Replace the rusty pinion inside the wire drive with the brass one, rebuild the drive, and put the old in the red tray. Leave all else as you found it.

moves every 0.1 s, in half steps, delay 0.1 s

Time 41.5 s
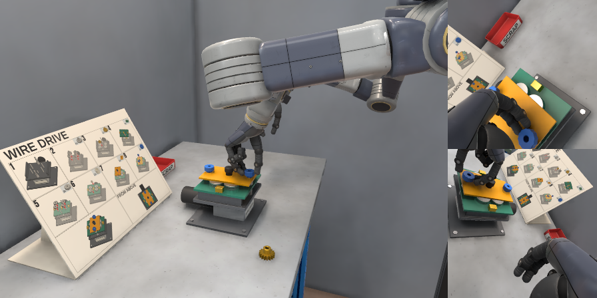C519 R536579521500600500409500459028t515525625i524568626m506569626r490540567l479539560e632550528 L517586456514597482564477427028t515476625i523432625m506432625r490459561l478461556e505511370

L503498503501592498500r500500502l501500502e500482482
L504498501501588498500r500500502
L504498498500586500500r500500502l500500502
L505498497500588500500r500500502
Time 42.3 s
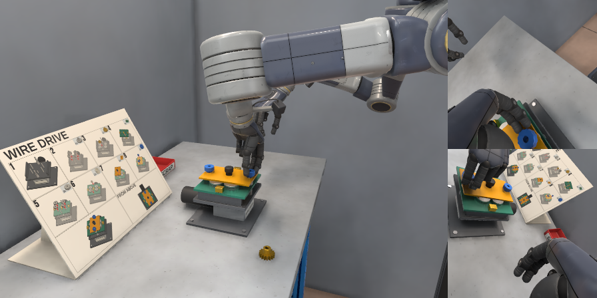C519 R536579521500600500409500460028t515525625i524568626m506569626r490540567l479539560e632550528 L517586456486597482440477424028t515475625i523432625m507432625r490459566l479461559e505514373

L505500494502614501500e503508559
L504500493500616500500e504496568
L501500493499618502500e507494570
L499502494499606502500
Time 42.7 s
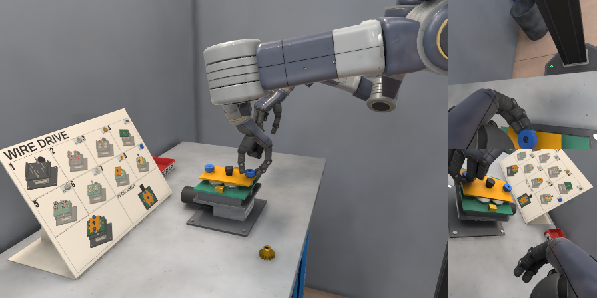C519 R536579521500600500409500459028t515525625i524568626m506569626r490540567l479539560e632550528 L517586456477597500403477497028t515475625i523432625m507432625r490459566l479461559e506515386

L501500496500562500500e505492538
L501500496500520500500
hold
hold
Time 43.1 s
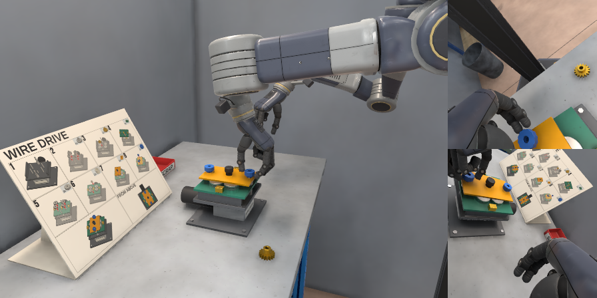C519 R536579521500600500409500460028t515525625i524568626m506569626r490540567l479539560e632550528 L517587456479597508409477535028t515475625i523432625m507432625r490459566l479461559e507514391

L501498498t500499499i500504500m500505500
Lt500499500
Li500505500m500505500
Li500505500m500501500
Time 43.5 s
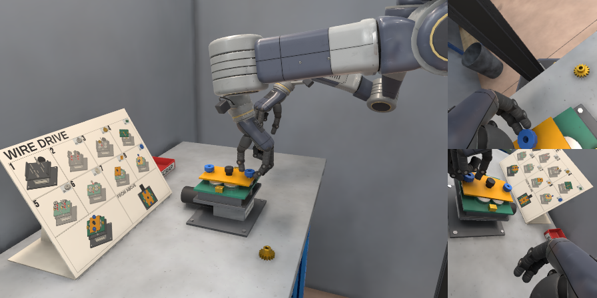C519 R536579521500600500409500459028t515525625i524568626m506569626r490540567l479539560e632550528 L517587456479597508409477535024t515475625i523435625m507436626r490459566l479461559e507514391

Lt500498500i501500500
L500500497500492500500t501489498i500503499m499505498r500500499l500500499
L500500500500450500500t502481495i499507498m499509497r500500497l501500498
L500500503502406501500t503476492i498511496m499512495l501499497e493510455
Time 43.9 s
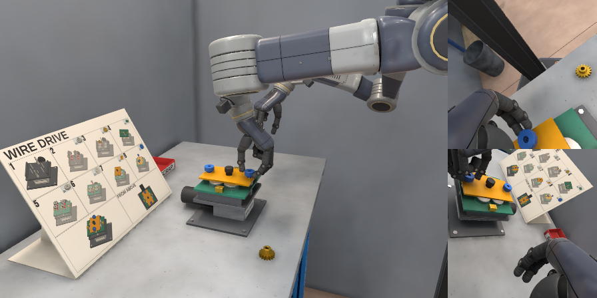C519 R536579521500600500409500460028t515525625i524568626m506569626r490540567l479539560e632550528 L517587456477597502403477510021t515472624i524436625m506437625r490459564l479461558e506515389

L502500501502388501500r500500497
L500498500500384500500i498512496m500512495r500500497l501500497e495502437
L499498502501386498500l500500498
L499498502502390501500r500500497l500500498e497486446
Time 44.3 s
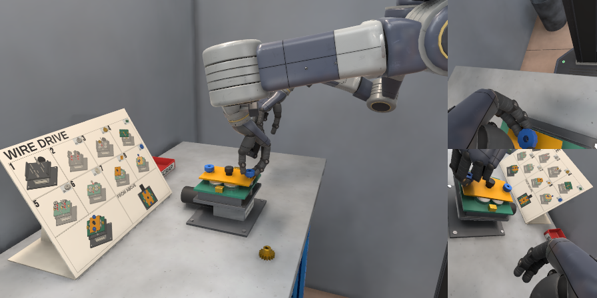C519 R536579521500600500409500459028t515525625i524568626m506569626r490540567l479539560e632550528 L517587456484597484430477432020t515472624i524437625m506438625r491460561l479461555e505515375

L498498499502398501500l500500498
L498498499502406501500t502477493r499499497l500499498e497470472
L498498499500410500500
L498498499500412500500e499486492
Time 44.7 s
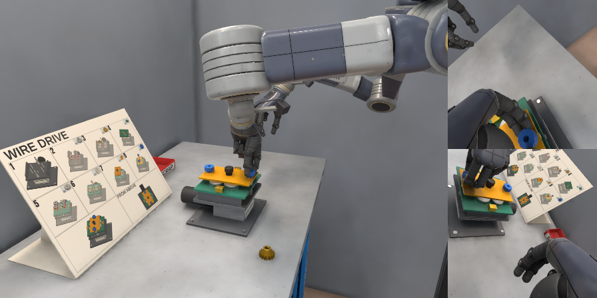C519 R536579521500600500409500460028t515525625i524568626m506569626r490540567l479539560e632550528 L517587456496597477484477404020t514472624i524437625m506438625r490459558l479460553e505509369

L498498499500412500500t502482495i498510498m499509497r500499498l500499498
L500498497500410500500t502483495i498509498
L498498496502408501500t503480494i498510497m500510496r500499499l500499499
L498500496500404500500t503482495i498510497m500509497r500499499e500514526
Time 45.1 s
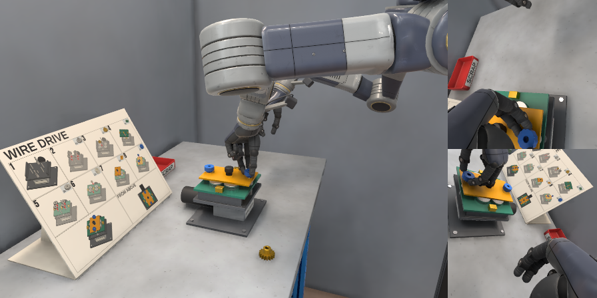C519 R536579521500600500409500459028t515525625i524568626m506569626r490540567l479539560e632550528 L517586456511597480548478415020t514472624i524437626m506438625r490458556l478459551e505510369

L498500496500396500500t503480494i498511496m500510496
L499500494500386500500t503478493r500499500e504530549
L499500494500382500500t503476492i498512496m500511495
L499498494500382500500e511534563
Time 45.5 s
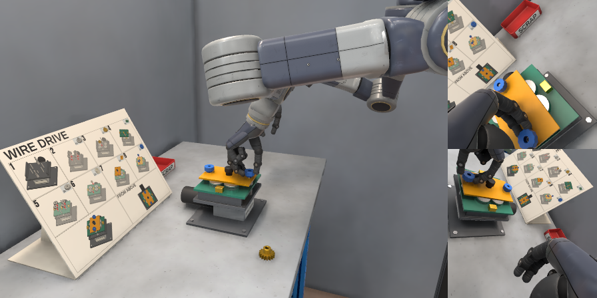C519 R536579521500600500409500459028t515525625i524568626m506569626r490540567l479539560e632550528 L516587456522597496595478478020t514473624i523437625m506438625r490457556l478458551e506516379

L502498494500382500500
L502498494498382499500e517536558
L504500495498382499500
L504500495498394499500e520532542
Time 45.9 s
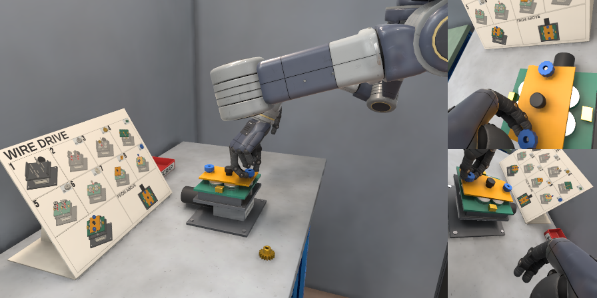C519 R536579521500600500409500459028t515525625i524568626m506569626r490540567l479539560e632550528 L517587455515598516570478568020t514472624i523437625m507438625r490457556l478458551e509525390

L503498497498438499500
L501498498500480500500
L501500498501496498500
hold
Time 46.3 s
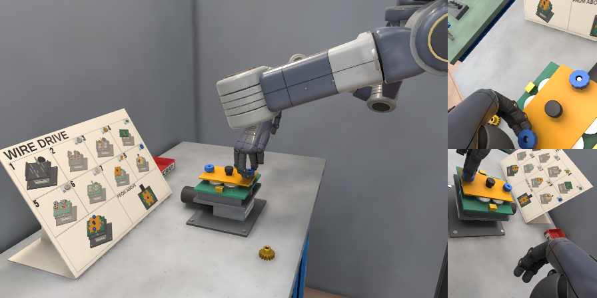C519 R536579521500600500409500459028t515525625i524568626m506569626r490540567l479539560e632550528 L517586455512598518557478579020t514472624i523437625m507438625r490457556l478458551e511527393

Lt504483495i499508497m499508497
Lt501495499i500502499m500502499
Lt500501500i500499500m500499500
Lt500502500i500498500m500498500
L500498500501512498500t500503500i500497500m500497500
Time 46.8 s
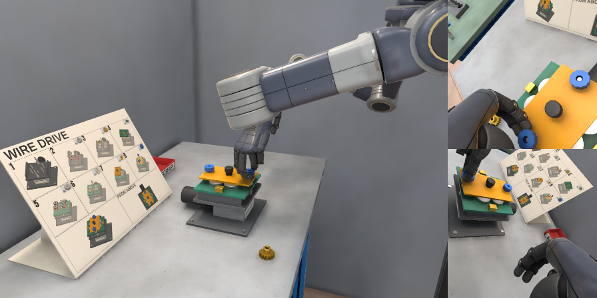C519 R536579521500600500409500459028t515525625i524568626m506569626r490540567l479539560e632550528 L517586455512598518557478579023t514474625i523436625m507436625r490457556l478458551e511527393

L499498502500554500500t500503500i500497500m500497500
L499498502500596500500t500502500e481464469
L500496500498614499500t500501500m501499500
L500498500498616499500t500499500e482462449
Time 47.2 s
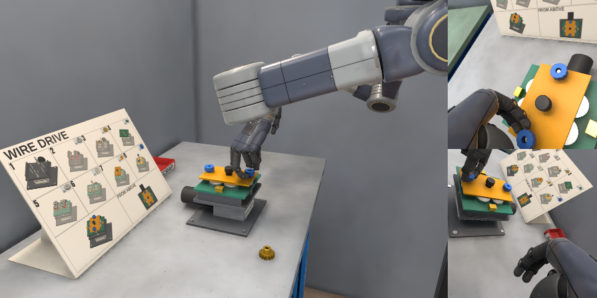C519 R536579521500600500409500459028t515525625i524568626m506569626r490540567l479539560e632550528 L516586456521597507592478532029t513477625i523433625m507433626r490457556l478458551e508521387

L502498501500616500500t501499500m500499500r500502503l500502504
L503498503500616500500t501498500i500499500r500503504l500501503e488466441
L503498503500616500500r500500505l501502505e491464444
L504498501500614500500t501499500r500501503l501500503
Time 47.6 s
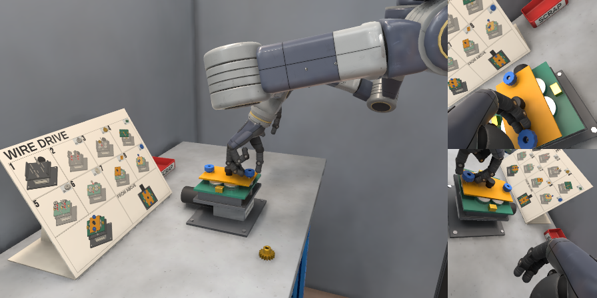C519 R536579521500600500409500459028t515525625i524568626m506569626r490540567l479539560e632550528 L517586456520597489588477458028t514476625i523432625m507433625r490459559l478460554e505513375

L504500501501606498500r500500502l500500503e496460463
L504500501501596498500r500500502l500500502
L503498500501590498500r500500502e500482484
L504498498501588498500r500500502l500500501
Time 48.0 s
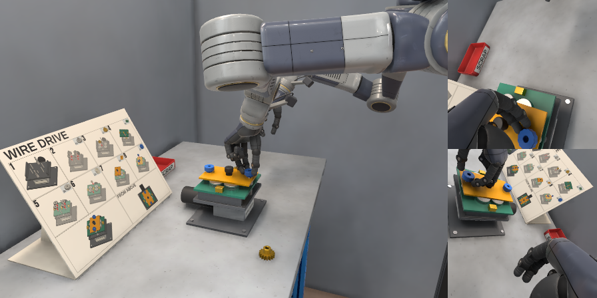C519 R536579521500600500409500460028t515525625i524568626m506569626r490540567l479539560e632550528 L517586456507597478532477408028t515475625i523432625m507432626r490459563l478460558e504507369

L504498498501586498500r500500502l500500501
L504498498500588500500r500500502
L504498498500590500500e501524514
L505500497500594500500
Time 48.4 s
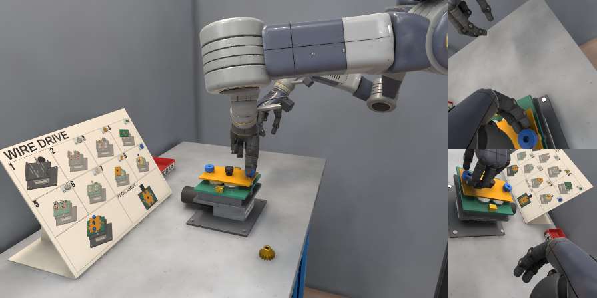C519 R536579521500600500409500459028t515525625i524568626m506569626r490540567l479539560e632550528 L517586456491597479461477411028t515475625i523432625m507432626r490459565l478460559e505511370

L507500495500602500500l501501501e502524535
L505500494500610500500e502516551
L502500494500614500500e503506559
L502500494500616500500
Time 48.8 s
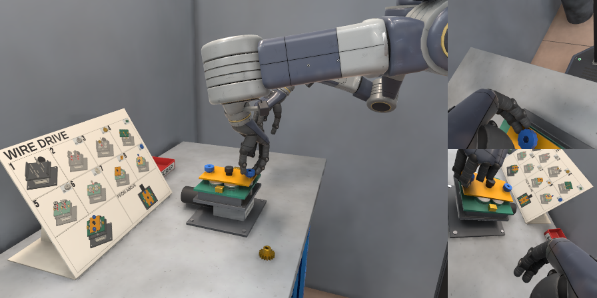C519 R536579521500600500409500459028t515525625i524568626m506569626r490540567l479539560e632550528 L517586456479597490412477458028t515475625i523432625m507432626r490459566l479461560e505514380

L502500494500616500500e508496566
L501502493500602500500
L499500494500558500500
L501500496500518500500
